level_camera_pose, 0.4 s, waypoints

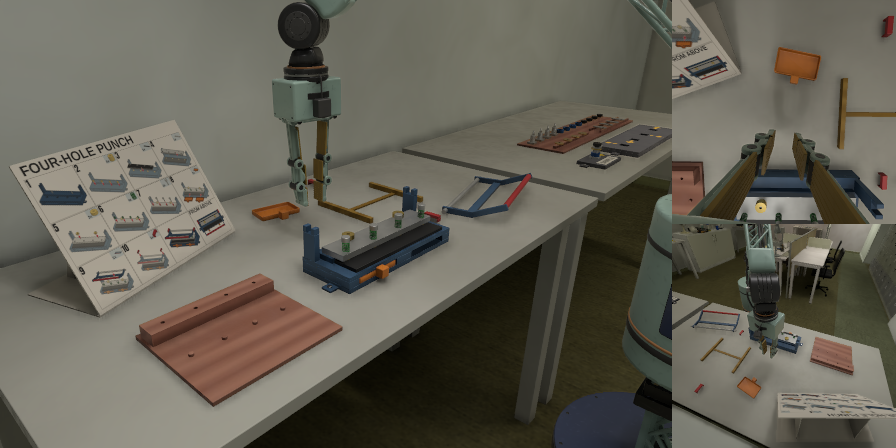R -56 381 1087, 2 100 -2, 79 0 62, 35. Base. Camera 486, 0 39 92, 100 0 0
R486595522502600498579500562035 B500500500

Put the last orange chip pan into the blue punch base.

R469607546500600500582500557035
